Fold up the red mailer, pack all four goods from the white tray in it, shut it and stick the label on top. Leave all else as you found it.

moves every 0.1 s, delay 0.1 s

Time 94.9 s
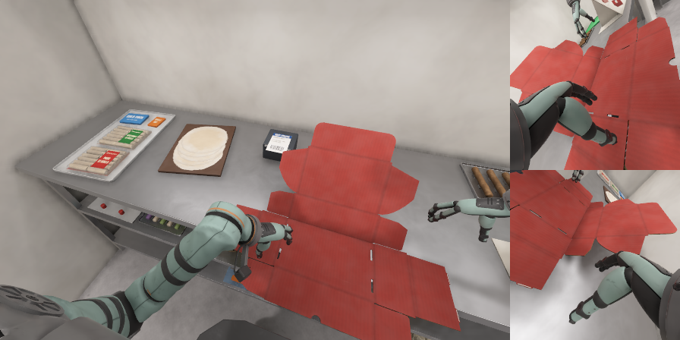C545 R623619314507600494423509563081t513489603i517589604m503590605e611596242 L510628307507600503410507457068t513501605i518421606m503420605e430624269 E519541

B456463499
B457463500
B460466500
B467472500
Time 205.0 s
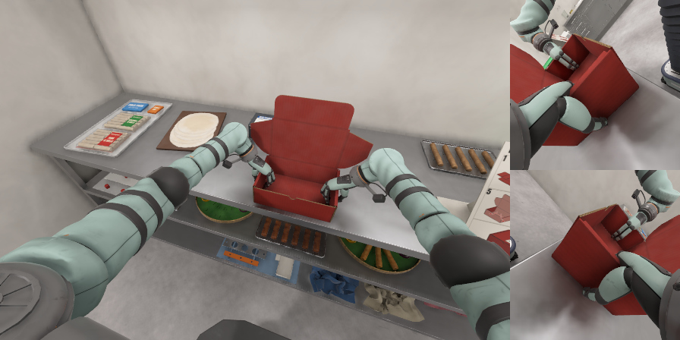C545 R561641355501600500405501533011t513526604i518549607m504548603e579582280 L504640375500600501406499533015t512474605i518447605m503447605e452583322 E519541

Rt500498500i500503499m500502500 Lt500503500i500497500m500497500
R501501499t500493500i500513499m500511501 L497501499t500508500i500492500m500492500
R501500499t500488501i500517499m500517502 L497500499t500512500i500488500m500488500
R500498499t500489501m499514502 L498499500
R500497499 L498497499
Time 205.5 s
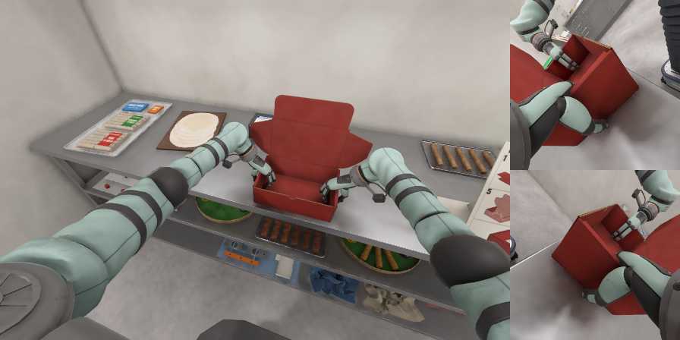C545 R561640355501600500405501533030t513518604i518562606m504560605e580582279 L504640374500600501406499533032t512482605i518438605m503438605e451583321 E519541

R500495498 L498495498t500503500
R499492497i499500500m500501500 L499493498
R499490497m500501500 L500491497
R499491497i500499500 L501491497
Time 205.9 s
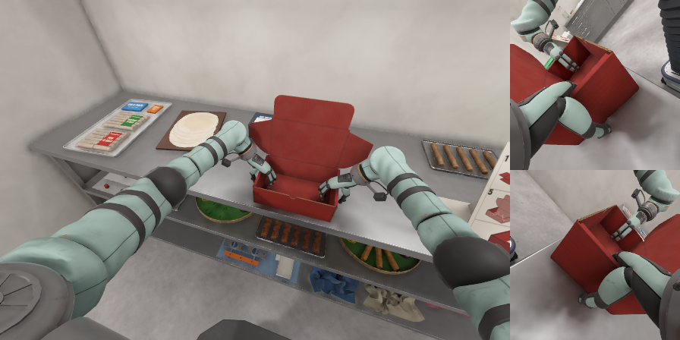C545 R561638354501600500406501533040t513513605i518566606m503565605e581583277 L504638374500600500406500533040t512487605i518435605m503435605e449583321 E519541

R499494497 L500494497
hold
hold
hold
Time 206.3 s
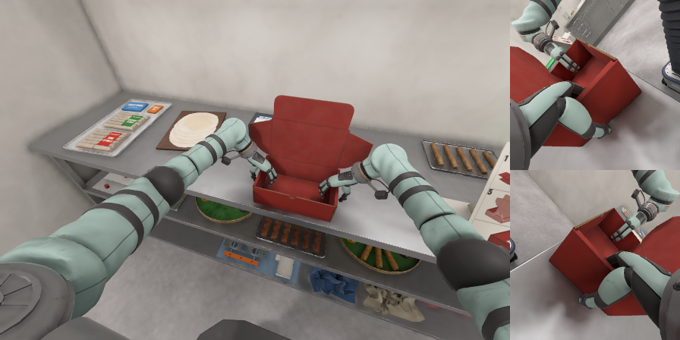C545 R561637354501600500406500533040t513513605i518565606m503566605e582583277 L504637374500600500406500533040t512487605i518435605m503435605e449583321 E519541

hold
hold
R500497496 L500498497
hold
L500498497
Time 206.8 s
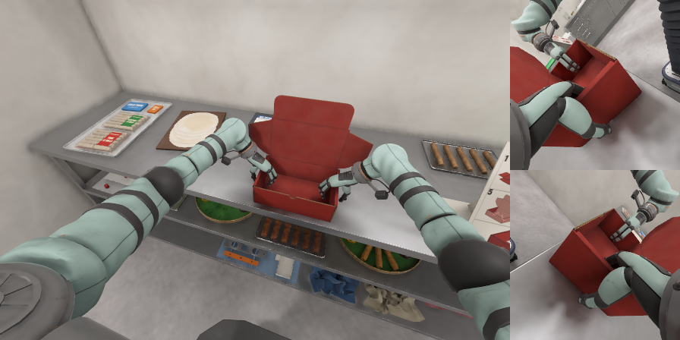C545 R561637354501600500406500533040t513513605i518565606m503566605e582583277 L504637374500600500406500533040t512487605i518435605m503435605e449583321 E519541

R500498497
hold
hold
R500486498t500494500i500506500m500506500 L499486498t500506500i500494500m500494500
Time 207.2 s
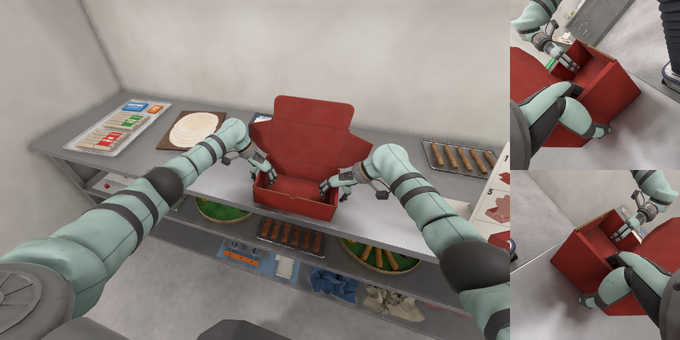C545 R561636354501600500405500533040t513513605i518565606m503566605e583584276 L504637373500600500406500533040t512487605i518435605m503435605e448583321 E519541

R501467498t500489500i500512500m500512500 L498466499t500511500i500489500m500489500
R501455497500502501500t500484500i500516500m500516500 L497454498500499499500t500516500i500484500m500484500
R501452494501504502500t500482499i500517499m500518500 L496452495500497498500t501518499i500485500m500482500e480485505
R502452488503511506500t500486499i500512499m500514500 L492453491499489494500t501515499i500489500m500485500
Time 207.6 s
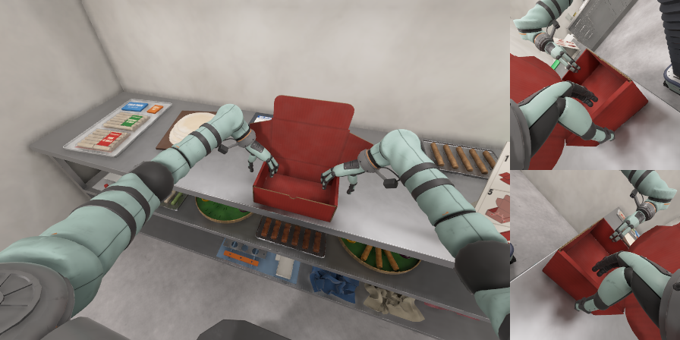C545 R561620353499600501407499536071t513498605i518582606m503581606e590581274 L503620373501600501405501531070t512502605i518419606m503419606e440578322 E519541

R502454480505521511500i500508498 L487454485497478489500i500492499
R494465472505522511500 L488465474497477488500t500504499
R482481466505516508500 L494481462499484490500
R476492464504512506500t500499500 L497492457499488492500
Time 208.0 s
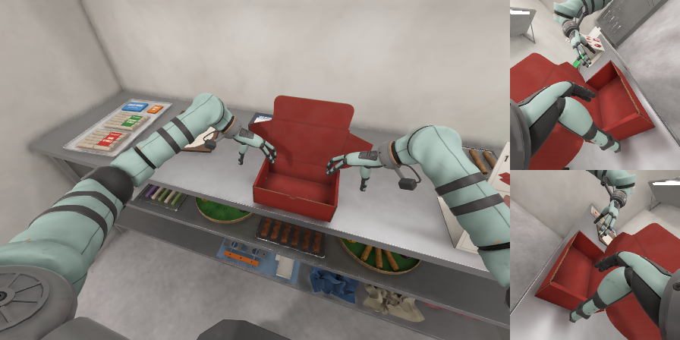C545 R559606345489599510420486558081t513490603i518587605m503589606e601586264 L499606365514599501401514504081t513510603i518412605m503410605e423580319 E519541

R475495464503511506500i500503499 L498495457499489493500
R476496465503511506500e504521474 L499495457500489494500
R476495464504511505500e500521476 L499494457500489494500
R476494463504511504500e498520478 L498494456500489494500
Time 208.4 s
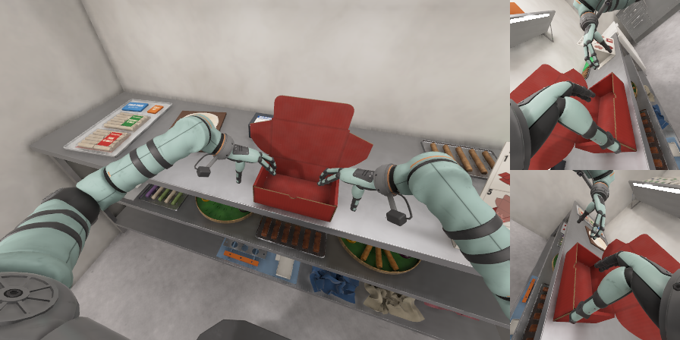C545 R547603328484597519434475571081t513489603i518588605m503590606e606598248 L499603344524597505404525485081t513511603i518411604m503410605e404585306 E519541

R475495463503511505500e495519480 L497495456500489494500
R482496473502508504500e494514486 L498496467500493495500
R492497488 L500497486
L501499498
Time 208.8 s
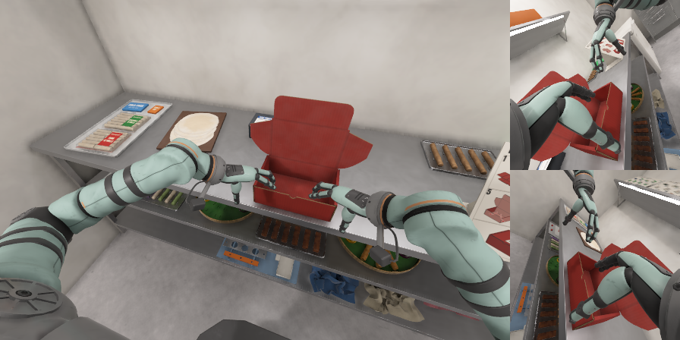C545 R540602318482595525445469577081t513489603i518588604m503590606e605603243 L498602332530595509408531475081t513511603i518411604m503410605e398587300 E519541

L501500501499500500500
R501499500500500500500
hold
hold
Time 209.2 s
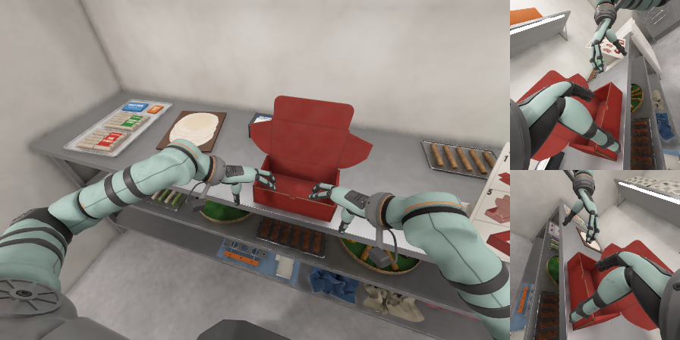C545 R539602317482595525445469577081t513489603i518588604m503590606e604604242 L498602332530595508409531474081t513511603i518411604m503410605e398588299 E519541

hold
hold
hold
hold
